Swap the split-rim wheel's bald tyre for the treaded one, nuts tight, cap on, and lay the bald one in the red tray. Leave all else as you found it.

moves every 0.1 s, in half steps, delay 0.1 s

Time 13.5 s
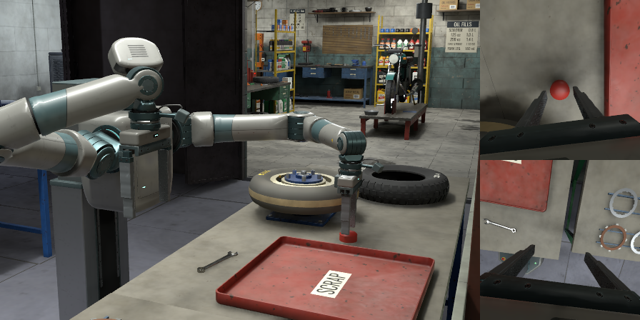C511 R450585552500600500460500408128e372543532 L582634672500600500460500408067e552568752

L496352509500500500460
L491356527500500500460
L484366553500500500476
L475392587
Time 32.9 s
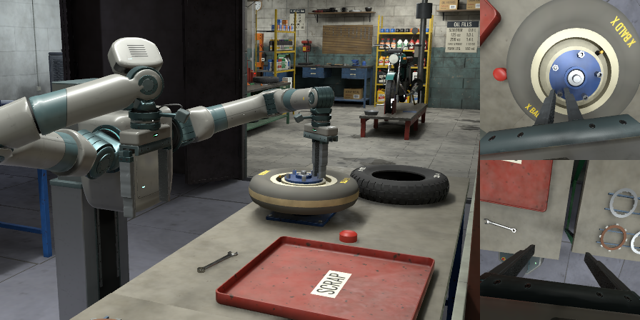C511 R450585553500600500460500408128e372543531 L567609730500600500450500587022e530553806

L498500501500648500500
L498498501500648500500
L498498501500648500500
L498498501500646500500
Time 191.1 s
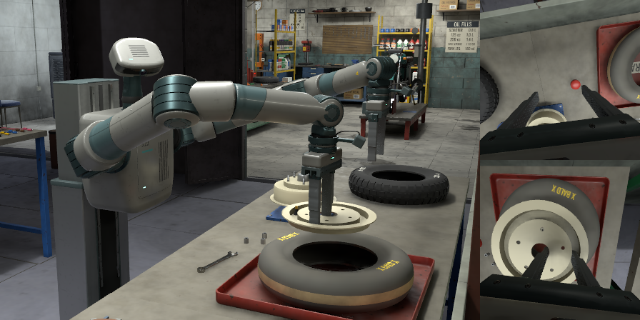C511 R547601582500600500451500413056e465527561 L603583684500600499459499409110e548539745

R429464568502448499500e468476485
R438480559503456501500
R452490547503464501500
R470494529
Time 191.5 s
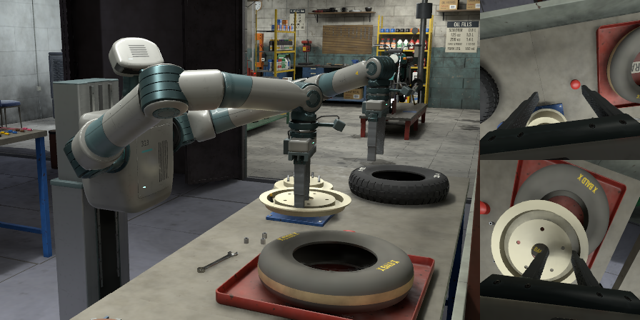C511 R537595591500600499476500403056e458521559 L603582684500600499459499409110e548539745

R483496515502488499500
hold
hold
hold
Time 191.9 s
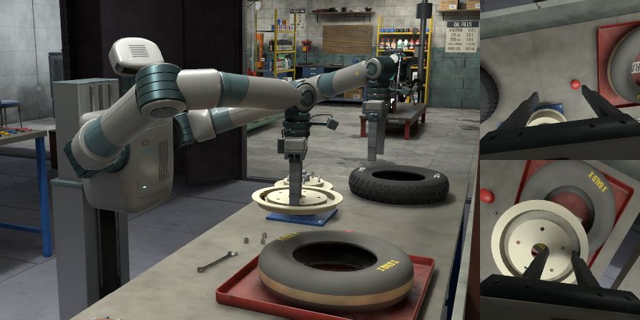C511 R534595594500600500483500401056e457521558 L603582684500600499459499409110e548539745

hold
B500501500
B500505500
B500512500
B500519500
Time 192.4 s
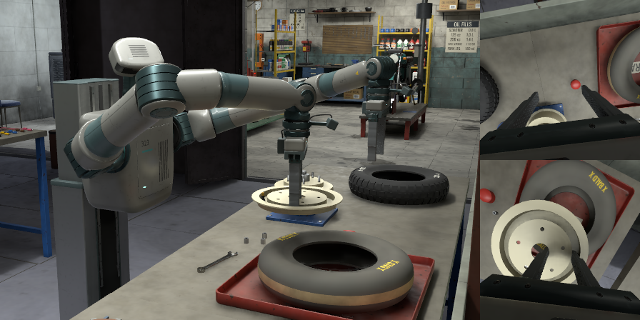C511 R534595594500600500483500401056e457521558 L604582684500600500459500409110e548539746

L499500507 B500525500
B500531500
B500536500
B500541500
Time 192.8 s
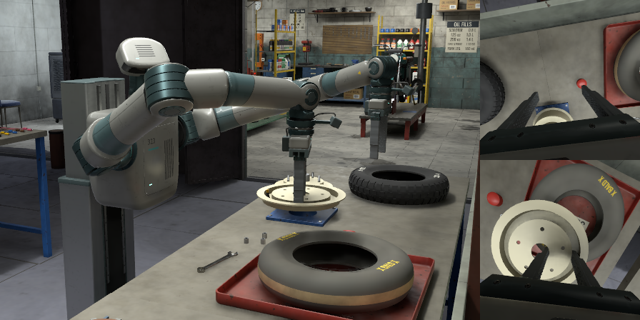C511 R538595604500600500483500401056e461521568 L608582694500600500459500409110e552539755

B499547500
B499552499
B500556499
R498494505 B500560500
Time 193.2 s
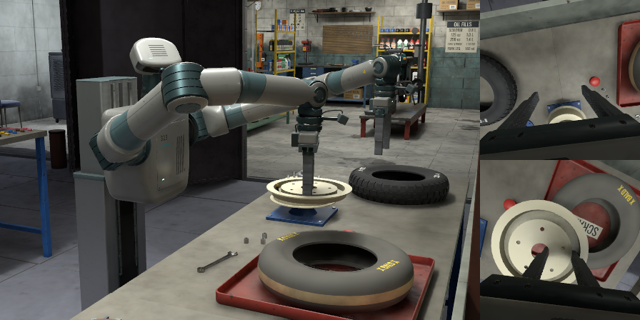C511 R545596621500600500483500401056e468521585 L615582711500600500459500409110e560539773

R499496503503500501500 B500564500
B500567500
B500569500
B499572500
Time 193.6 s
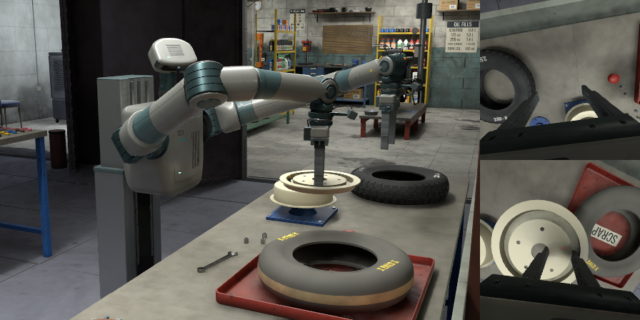C511 R556595646500600500483500401056e479521610 L626583736500600500459500409110e571539797

B499574500
B499575500
B500575500
B500575499
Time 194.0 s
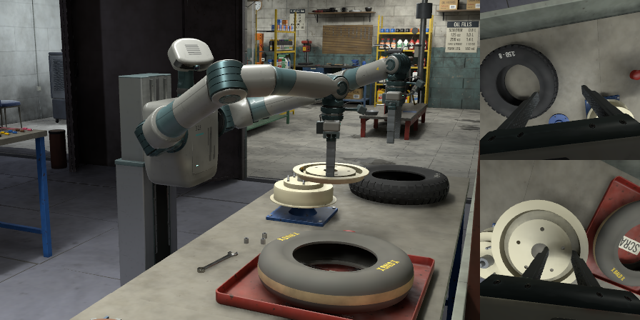C511 R569595675500600500483500401056e491521639 L638582765500600499459499409110e583539826

B500574499
B499573500
B499572500
B500570500
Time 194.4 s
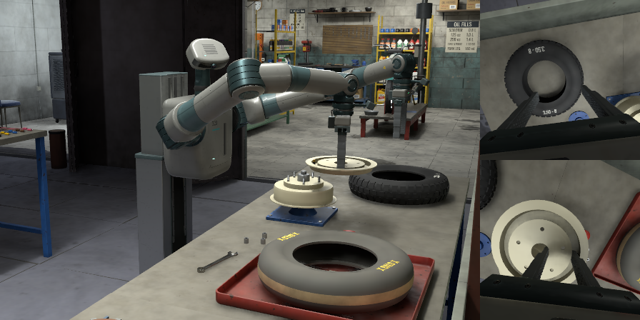C511 R581596704499600500483500401056e504521668 L651583793500600499459499409110e596539855

B500568500
B500564500
B500561499
B500556500
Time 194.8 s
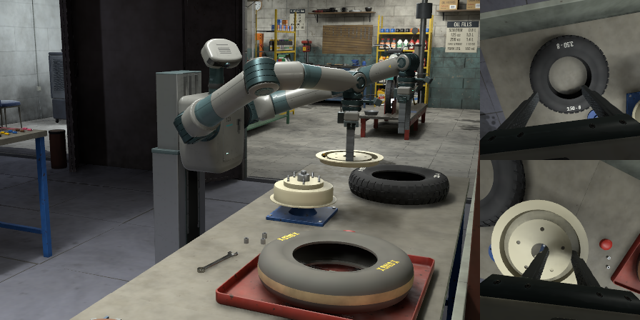C511 R593596731499600500483500401056e516521694 L663583820500600499459499409110e607539881

B499552500
B499547500
B500543500
R497494499 B500537500
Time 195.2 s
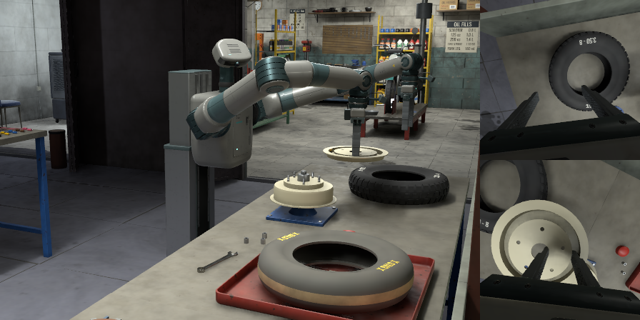C511 R602595751499600500483500402056e524521715 L672583841500600499459499409110e616539902

B500531500
B500525500
B500519500
B500513499
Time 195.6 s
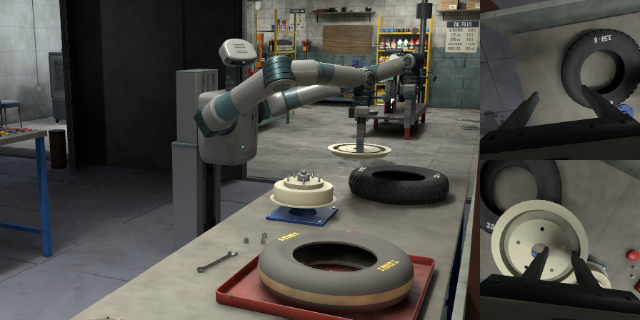C511 R607595764499600500483500401056e530521728 L677583854500600499459499409110e622539915

B500507500
hold
hold
R500496500
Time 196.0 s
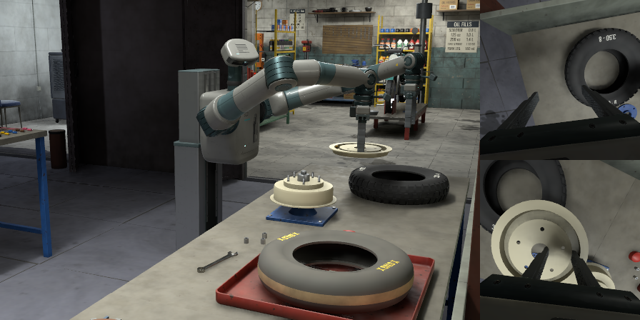C511 R609595767499600500483500401056e532521731 L679583857500600499459499409110e623539918

R515498512
R536504527
R563510544
R586516559
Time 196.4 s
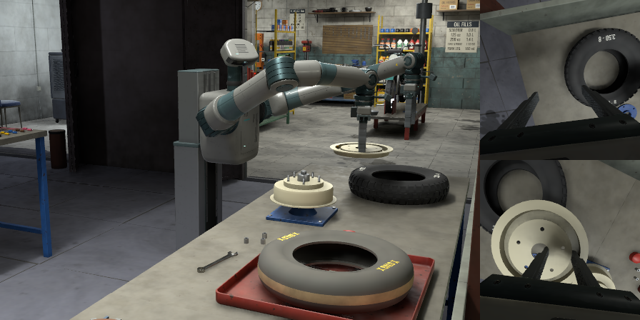C511 R611596768499600500483500401056e534521732 L678582857500600499459500409110e623539918

R602520569e601528588
R611520576
R614522579
R615524581
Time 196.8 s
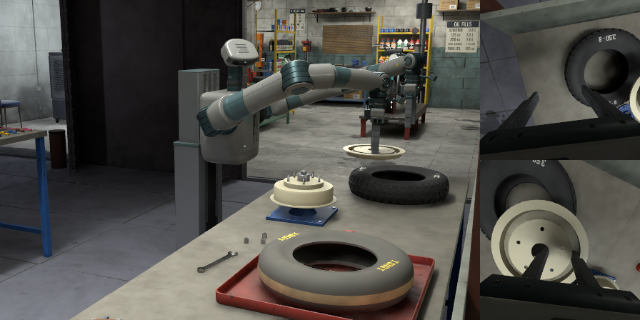C511 R626599778499600500483500402056e548525744 L679583857500600499459499409110e623539918

R613530577
R607542574
R589560560501502497500
R564576546
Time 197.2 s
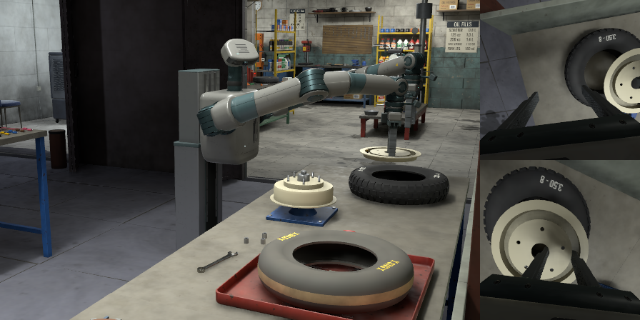C511 R644604790499600501483500402056e564534763 L679583857500600499459499409110e623539918

R538576526
R517566512
R504542503
hold
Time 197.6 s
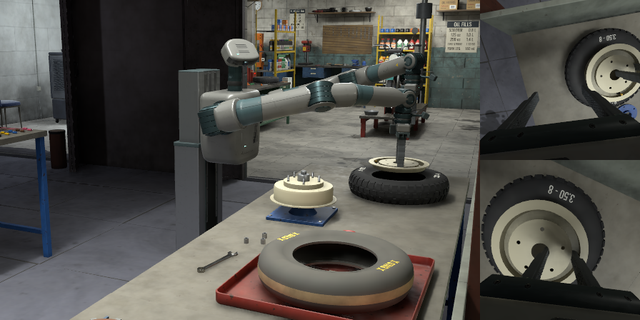C511 R653617796499600500482500402056e571544773 L679583857500600499459499409110e623539918

hold
hold
hold
R497496499
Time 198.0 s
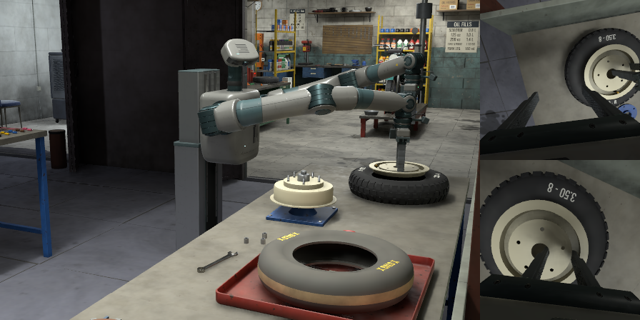C511 R653620796500600500482500402056e571546772 L679583857500600499459499409110e623539918

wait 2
R496500502
R496504502502498499500
R496508502
R498510501
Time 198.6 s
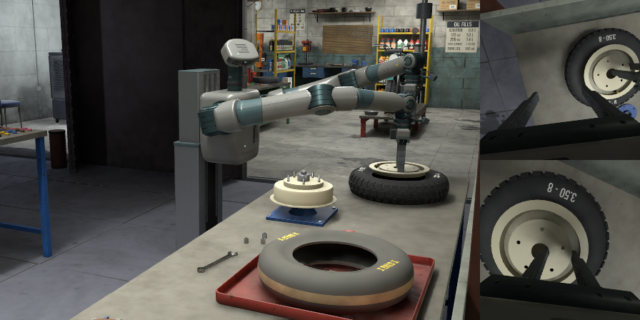C511 R654620796500600500482500402056e571546772 L679583857500600499459499409110e623539918

R498510501
R496510502
R496510500
R496510500
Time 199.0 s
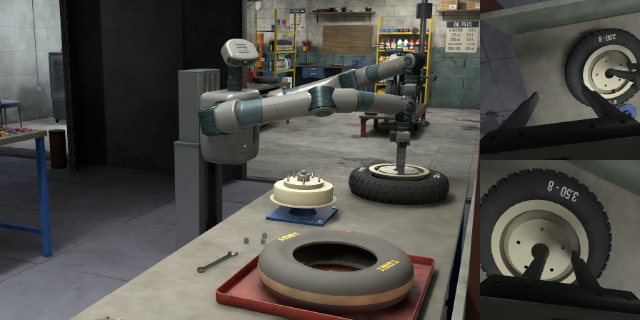C511 R654623796500600500483500402056e572547772 L679583857500600499459499409110e623539918

R496510500e506510508
R496510500
R496510500
R497510499
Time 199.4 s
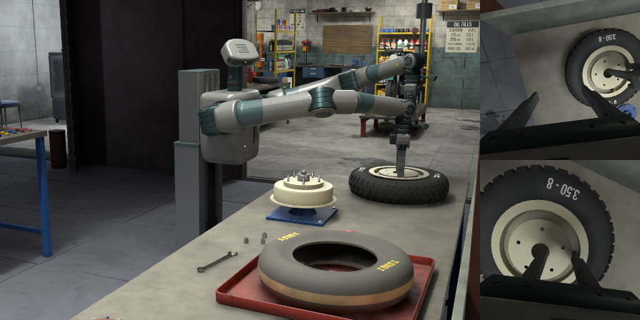C511 R654625796499600500483500402056e572548772 L679583857500600499459499409110e623539918

R496510500
R496510500
R496508500
hold
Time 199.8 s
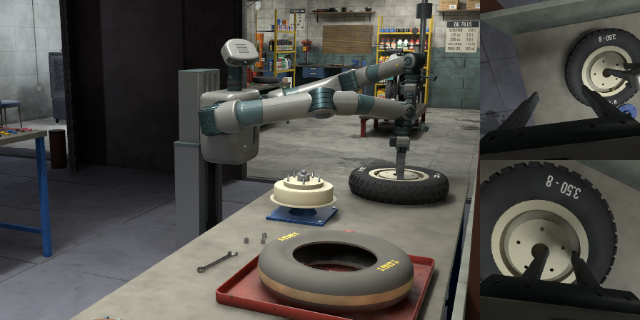C511 R654628796500600500483500401056e572549772 L679583857500600499459499409110e623539918

hold
R497496499
hold
hold
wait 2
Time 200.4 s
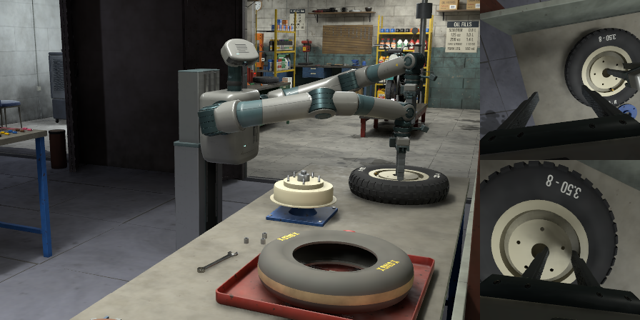C511 R654628796500600500483500401056e572549772 L679583857500600499459499409110e623539918

hold
R496496500502500499510
R496498502500500500500
L496498500500500500508
R496488502 L495504498498500501500
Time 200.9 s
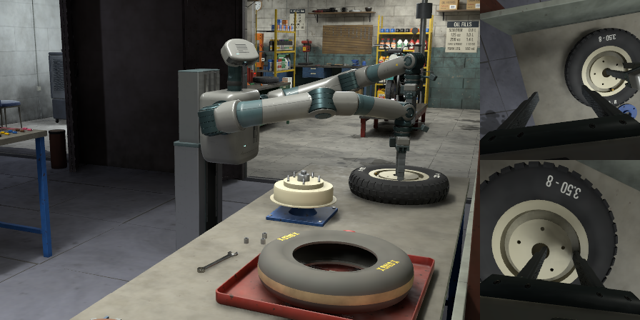C511 R654628796500600500483500402066e572549772 L679582857500600499459499409111e623539918

R497468499 L494512496495500503500
R497440499 L494526492488500504500
R496416497 L489538488481500507500
R486408482505504497500 L488550486476500510500
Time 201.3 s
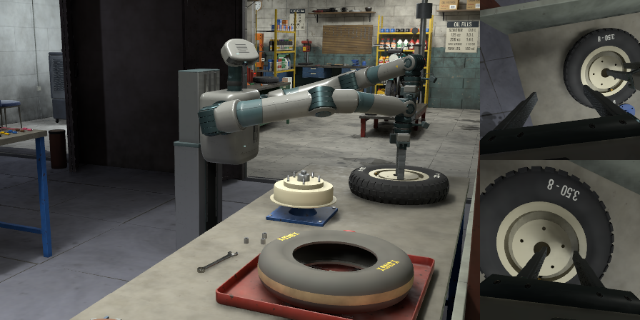C511 R654623796500600500483500402066e572548773 L678585856498600496459496409118e624541919

R474414457514510493540 L487560484472498512500
R459434429526516489540 L486564480471498513500
R448458407534520487540 L485568479471498513500
R442476399538522487500e412500345 L483572475469500514500
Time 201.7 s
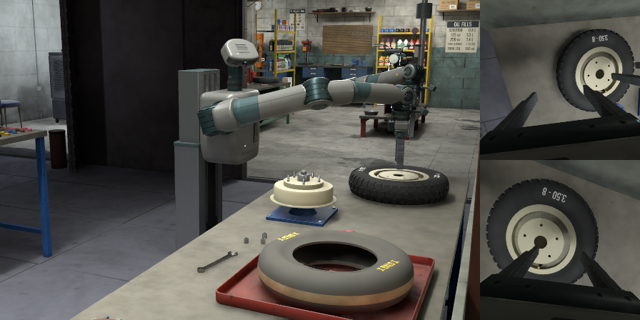C511 R651611791503600506479506402106e567540764 L677594854493598483460482410118e625549926

R439486398539522489500 L486578476471500513500
R443498406538522490500 L486578476474500511500
R448514416538520492500 L486572476479500508500
R462532439530516494500 L486560478
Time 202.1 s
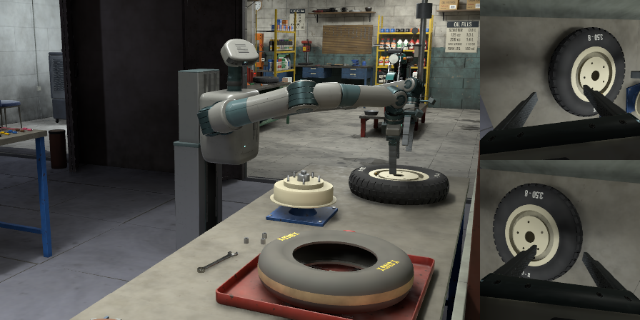C511 R643608775511596525469527409118e551540740 L675606850486594468462465414118e626560932

R479542468521510496500 L488546481
R491536491 L491530487
R496524502 L495516494498500501500
hold
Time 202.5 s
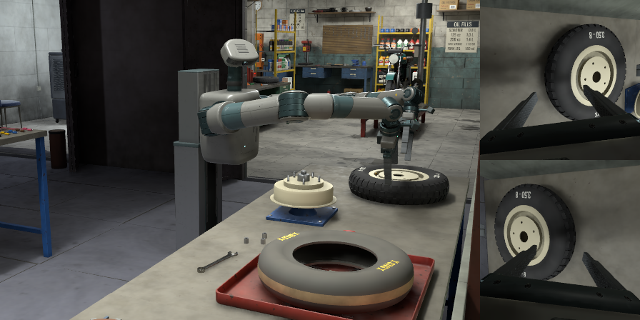C511 R638614768516592537464540416118e543548728 L673614847484592463463460416118e626566934

R498502501
hold
hold
R499500503 L497500499
R502514508 L495514494
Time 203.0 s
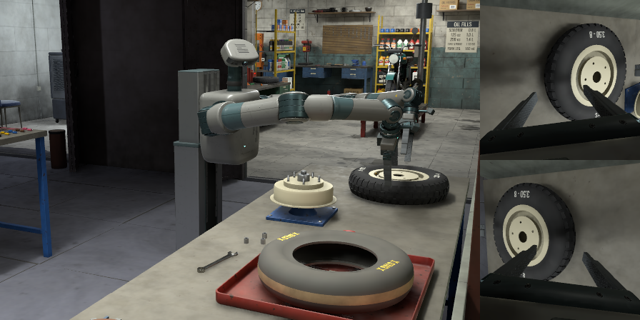C511 R638616768516591537463540416118e543549728 L673615847484591463463459416118e626567934

R505530513 L493532486
R508550521502502499500e519526511 L489552479
R511564526 L488566472
R512566528 L486566473
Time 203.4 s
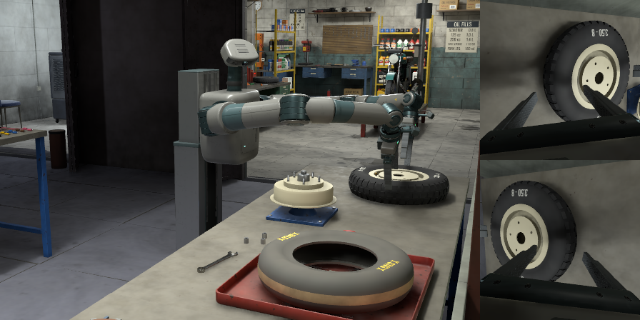C511 R640621770516591537463541417118e544550729 L672621845484591463463459416118e626569933

R509562527 L487560475
R508548521499500498500 L488550481
R504538516 L490538485
R503526510 L493528490
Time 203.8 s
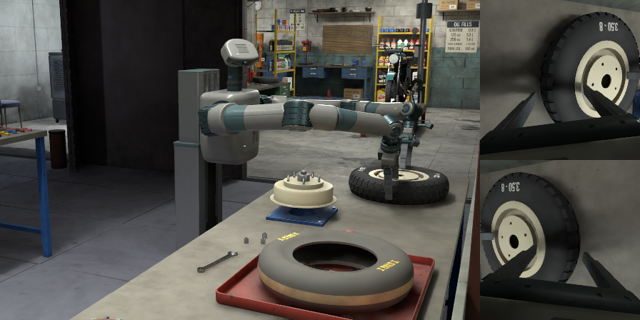C511 R642630774517591538463541417118e547555730 L671630841484591463463459416118e627574931

R499518507 L494518492
R499510503
R499504503
hold
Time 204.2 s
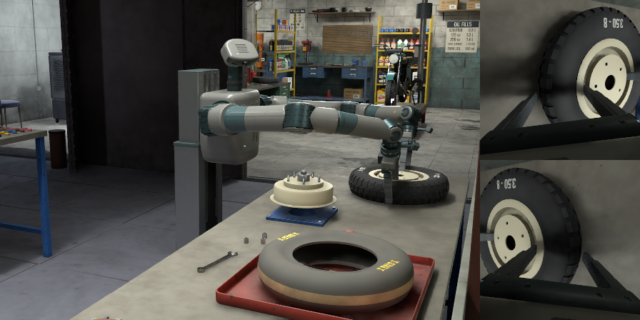C511 R642634775517591537463541417118e548557731 L670634840484591463463459416118e627576931

R499498503500500500460 L497498499500500500460
R499496503500500500460 L496498497500500500460
R499496503500500500460 L497498499500500500460
R498496501500500500460 L497498499500500500460
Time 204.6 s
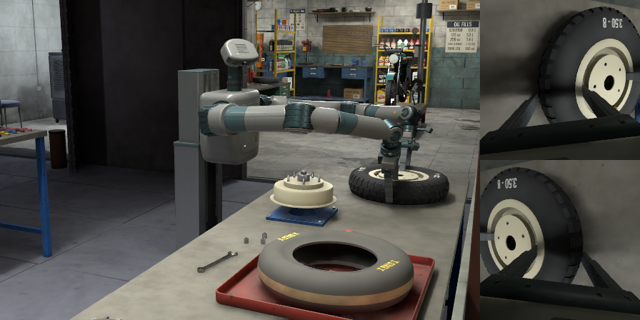C511 R642634776517591538463541417108e548558731 L670634839484591463463459417106e627576930

R499496503500500500460 L496498497500500500460
R499496503500500500460
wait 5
R499482503 L496484497e501486493
R499466503 L496468497e501478493
R499448503 L496448497e502474490
R499424503 L496426497e503464487
R497400504 L495400498e503456483
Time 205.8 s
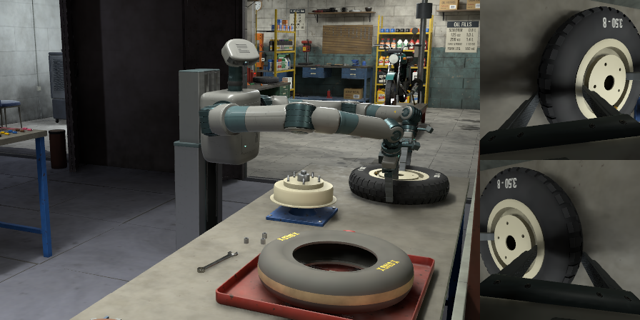C511 R642633776516591538463541417108e548556731 L670633839483591463463459416106e627575931

R495384503 L495382498e504446478
R494370501 L493370495e502442477
R487368496499502498500 L486368489e501436475
R470372486 L471372479
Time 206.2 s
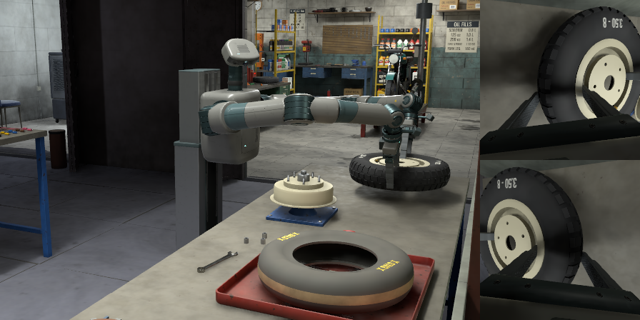C511 R642618776516591538463541417108e547549732 L670618839483591463463459416106e627567930

R451378473499504498500 L456378466501502497500
R428392460499506498500e436444463 L436392449501504497500
R411408449499506498500e419450451 L423408436501506497500
R399424442499506498500 L412424428501508497500
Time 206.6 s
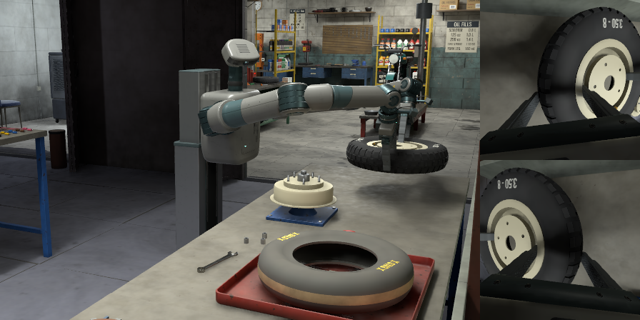C511 R636601772517591537462541417108e540540729 L665602835483591463463459417106e627559927

R390436439500506500500 L406436425499508498500
R388444438500506500500 L403444424499508498500
R385448437500506500500 L400448423500508500500
R385454437500508500500e393492449 L400452423499510498500
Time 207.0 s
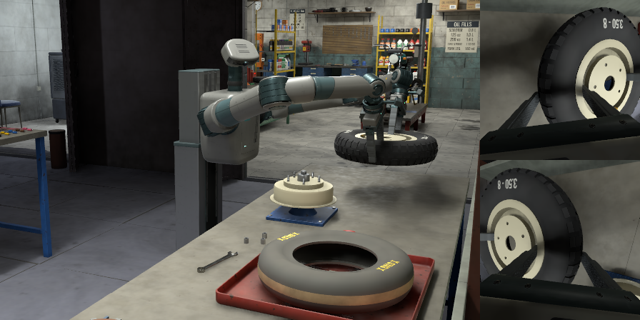C511 R621593762519591536458541419108e524535718 L652593824482591464460459418106e626554922

R384458435500508500500e391494454 L399458421499510498500
R384466435500506500500e392498459 L398466419499510498500
R384474435500506500500 L397474420500510500500
R384480435500506500500 L398480422500510500500
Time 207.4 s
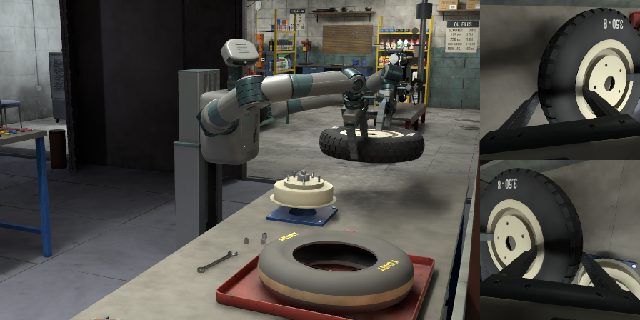C511 R603588751520591536455541421108e505535710 L637588811481592465456460419106e626551914

R383482438500508500500 L398484422498510501500e491482426
R383484438500508500500 L398486422497510499500
R383484438500508500500 L398486422497510499500
R383486438500506500500 L397486420497510499500
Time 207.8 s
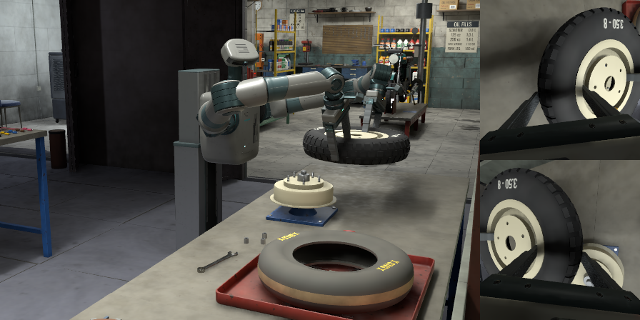C511 R585588740522591535452541423108e486538704 L621588799479592466453460421106e625548904

R383486438500506500500e393536487 L397486420497510499500
R385486437500508500500e393538492 L397486420497510499500
R385486437500508500500e397540496 L397486420498510501500
R383486438500508500500 L398486422498510501500
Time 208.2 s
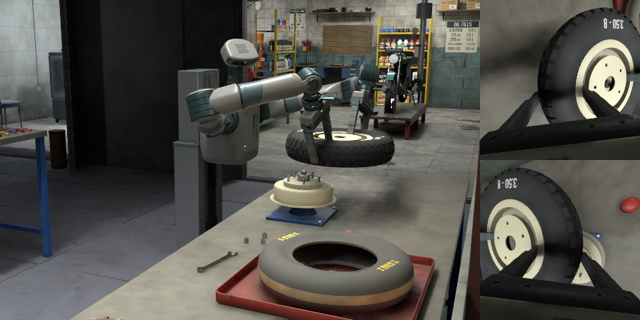C511 R567588729523591534449541425108e468545701 L606588786478592467449460424106e623547892

R383488438500508500500 L397488420498510501500
R385490437500508500500 L397490420497510499500
R389494440 L399494421497508499500
R399506448500506500500 L409504432497508499500
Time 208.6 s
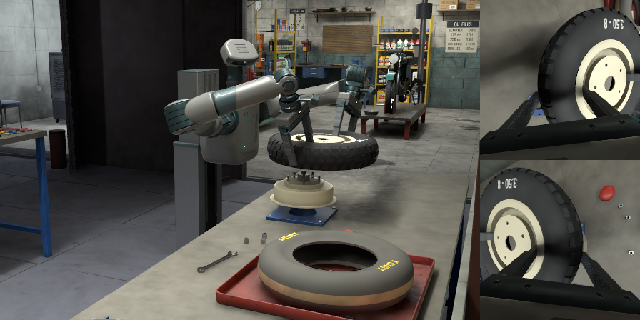C511 R549588718524591533445541427108e452554702 L590588774476592468446460426106e618545878

R416520458 L424518442
R442538474500504500500 L446538460498506501500
R464552487 L468552476e491528469
R484554499 L484556490
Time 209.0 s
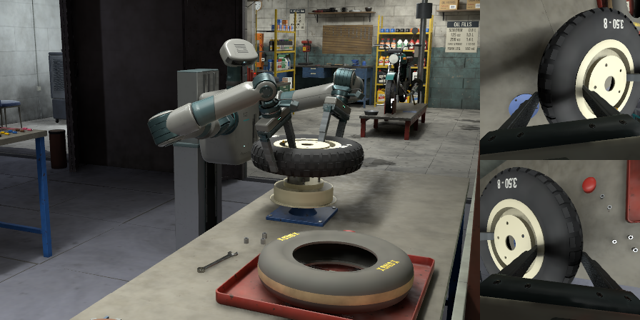C511 R534592710526591532443541429108e440563703 L578592764475592469444460428106e613546867

R494548505 L490548498
R499528507 L494528501
R499510507
L496496500
